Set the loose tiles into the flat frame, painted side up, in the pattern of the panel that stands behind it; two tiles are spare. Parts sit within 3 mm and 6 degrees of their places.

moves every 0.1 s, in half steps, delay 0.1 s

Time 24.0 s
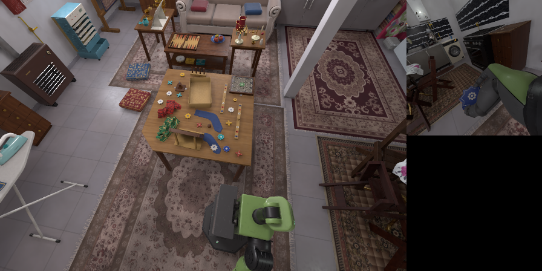C561 R641839181566564540552500414033t515512624i515577625m507545563r490543556e525809173

Rt500519498 B531501537
B535501539
B538501543
R502502502 B541502547
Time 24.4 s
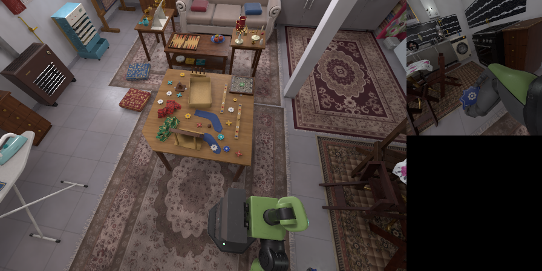C561 R663839190561564547561500420033t514512624i515577625m507545563r490543556e550809170

B543502551
B547502553
B550503556
B552503560
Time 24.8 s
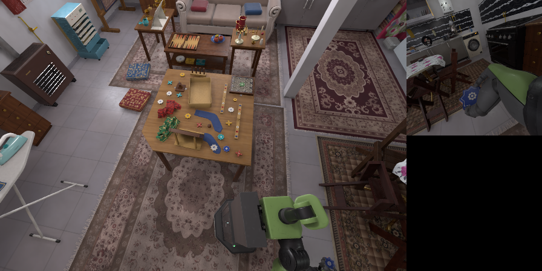C561 R692839207553564555572500430033t514512624i515577625m507545563r490543556e585809170

B554504561
B557504563
Rt503518498 B560504565
B562504567
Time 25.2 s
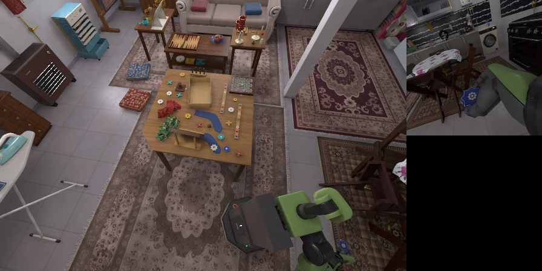C561 R720839229544564563582500443033t514512624i515577625m507545563r490543556e616809174

B564505570
B566505572
R498502504 B567505572
B569505574
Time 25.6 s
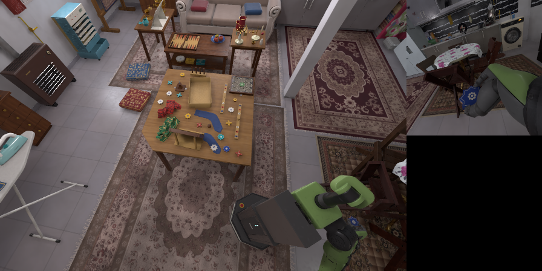C561 R754839270527564572593500464034t515512624i515577625m507545563r490543556e672810195

B570506577
B572506578
B573506578
B574506579
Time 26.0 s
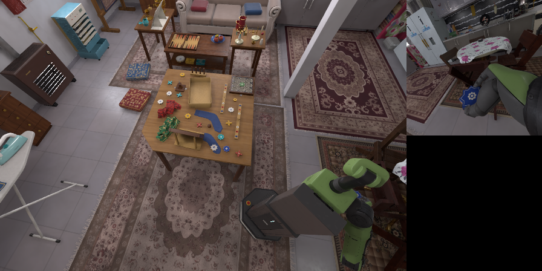C561 R778839318510564576599500487034t515512624i515577625m507545563r490543556e715810225

B575506581
B576507582
B576507583
B576507582
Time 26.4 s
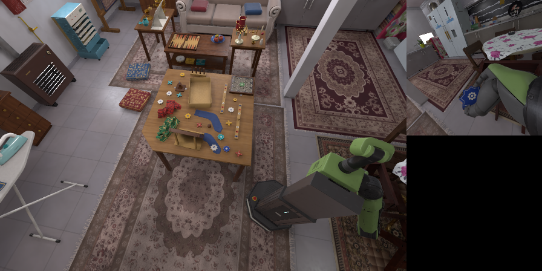C561 R790839373490564576599500513034t515512624i515577625m507545563r490543556e753810268

B577507581
B577507582
B576507582
B576507581
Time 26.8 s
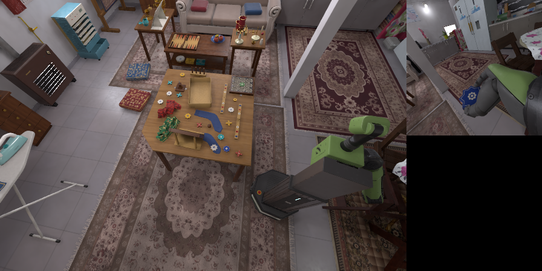C561 R788839423473564572594500535034t515512624i515577625m507545563r490543556e773810306

B576506580
B575506578
B574506579
B575506579
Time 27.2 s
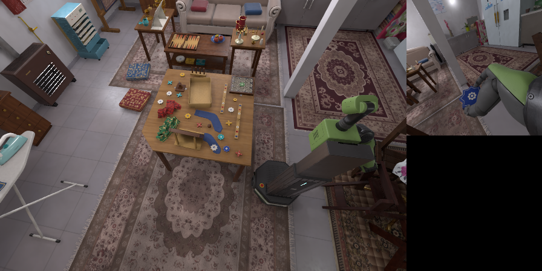C561 R771839484454564561580500560034t515512624i515577625m507545563r490543556e790810374

B574506576
B572506575
B570505573
R498500498 B568505570
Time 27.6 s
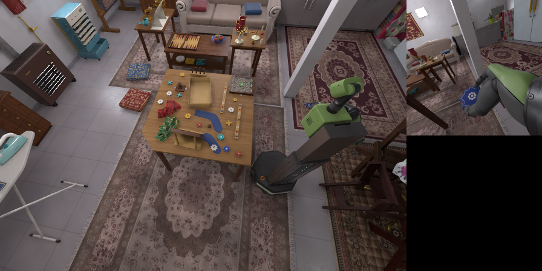C561 R742839531440564548563500578034t515512624i515577625m507545563r490543556e788810429

B566505569
B565505568
B564504564
B562504562
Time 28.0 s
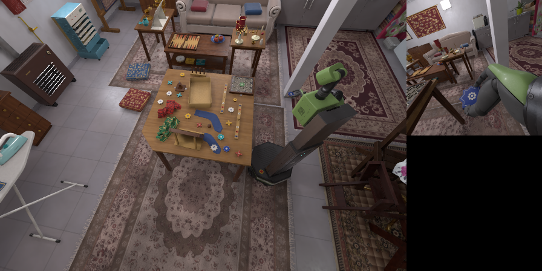C561 R706839566431564534544500590034t515512624i515577625m507545563r490543556e774810477

B559503561
B557503559
B554503556
B552503554
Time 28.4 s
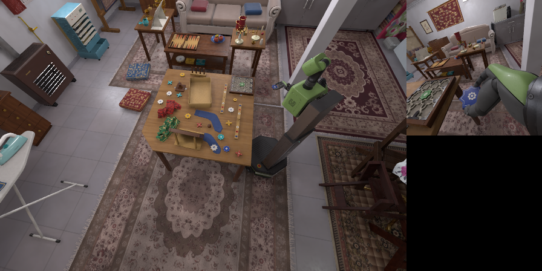C561 R669839590426564520526500597034t515512624i515577625m507545563r490543556e754810515

B549502550
B547502547
B544502545
B541501542
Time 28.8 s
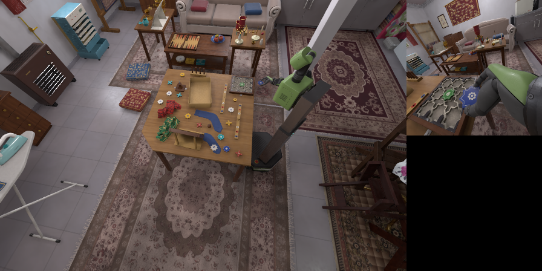C561 R635839604424564507510500600034t515512624i515577625m507545563r490543556e732810543

B538501538
B535501536
B532501534
R502502500 B529500530
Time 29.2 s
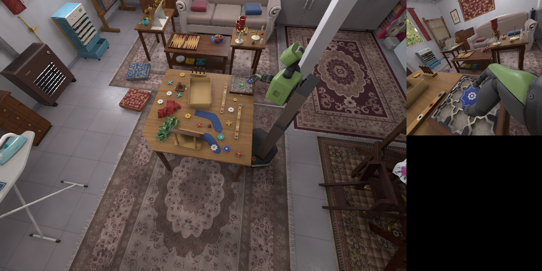C561 R611839610423564499499500600034t515512624i515577625m507545563r490543556e717810557

B526500526
Rt501519497 B523500523
B519500520
B515500517
